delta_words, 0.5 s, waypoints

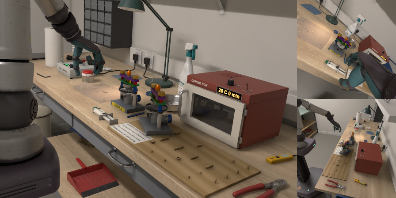R -202 271 1108, 0 100 0, 83 0 55, 52, tips 15 13 125, 24 80 125, 7 80 125, -10 41 66, -21 39 59. Base. Camera 456, 2 31 95, 100 -7 0

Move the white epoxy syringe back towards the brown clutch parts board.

R left 1 up 1 near 1 tipaway 0 close 1t500500500i500500500m500500500r500500500l500500500
